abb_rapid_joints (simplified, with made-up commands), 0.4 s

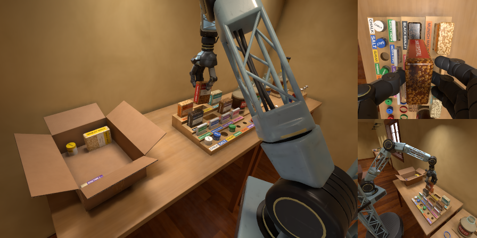R joints 26 39 -45 84 27 70 -46, 474 -593 281, -3 2 -100, 87 -48 -4, 35, tips 0 -30 175, 30 38 178, 0 28 179, -30 39 178. Torso joints 503. Base. Camera 231 338 667, 32 -78 -54, -91 -40 5
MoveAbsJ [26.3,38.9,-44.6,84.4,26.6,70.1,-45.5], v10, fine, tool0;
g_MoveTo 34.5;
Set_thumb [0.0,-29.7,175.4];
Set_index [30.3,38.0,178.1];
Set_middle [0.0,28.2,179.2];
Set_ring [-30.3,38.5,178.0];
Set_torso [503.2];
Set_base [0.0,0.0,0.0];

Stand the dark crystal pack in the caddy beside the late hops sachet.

MoveAbsJ [34.6,44.6,-41.8,81.7,28.6,66.8,-51.1], v300, fine, tool0;
g_MoveTo 20.1;
Set_thumb [0.0,-20.2,172.0];
Set_index [30.3,38.2,178.1];
Set_middle [0.0,13.7,175.0];
Set_ring [-30.3,38.7,178.0];
